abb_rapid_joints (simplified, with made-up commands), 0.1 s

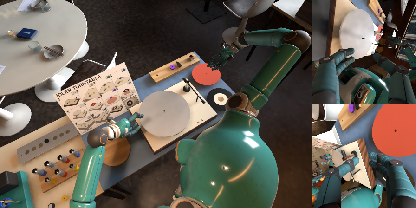R joints 58 131 -95 98 -2 56 -112, 278 -557 173, 45 48 -75, -52 -54 -66, 22, tips 0 -20 145, 12 19 146, -12 19 147. L joints 83 64 -52 112 -58 60 -39, 403 17 281, -13 -75 -64, -11 -63 77, 44, tips 0 31 145, 12 -30 147, -12 -30 146. Torso joints 465. Base. Camera 115 251 1063, 30 -40 -87, -84 -54 -4
T_ROB_R: MoveAbsJ [58.5,131.3,-95.0,98.5,-2.4,55.8,-111.9], v10, fine, tool0;
T_ROB_R: g_MoveTo 21.9;
T_ROB_R: Set_thumb [0.0,-20.1,145.1];
T_ROB_R: Set_index [11.5,18.9,146.4];
T_ROB_R: Set_middle [-11.5,18.8,146.6];
T_ROB_L: MoveAbsJ [82.7,63.6,-51.9,112.0,-57.6,60.2,-38.7], v10, fine, tool0;
T_ROB_L: g_MoveTo 43.8;
T_ROB_L: Set_thumb [0.0,31.1,145.3];
T_ROB_L: Set_index [11.5,-30.1,146.7];
T_ROB_L: Set_middle [-11.5,-29.6,146.2];
Set_torso [464.8];
Set_base [0.0,0.0,0.0];

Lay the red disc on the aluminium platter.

T_ROB_R: MoveAbsJ [60.1,130.5,-104.7,93.5,4.3,56.5,-118.6], v400, fine, tool0;
T_ROB_R: Set_thumb [0.0,-20.5,145.0];
T_ROB_R: Set_index [11.5,19.3,146.5];
T_ROB_R: Set_middle [-11.5,18.7,146.1];
T_ROB_L: MoveAbsJ [82.8,63.6,-51.9,112.0,-57.7,60.1,-38.6], v10, fine, tool0;
T_ROB_L: g_MoveTo 43.7;
T_ROB_L: Set_thumb [0.0,31.4,145.6];
T_ROB_L: Set_index [11.5,-29.7,145.9];
T_ROB_L: Set_middle [-11.5,-29.8,146.1];
Set_base [0.0,0.1,0.0];
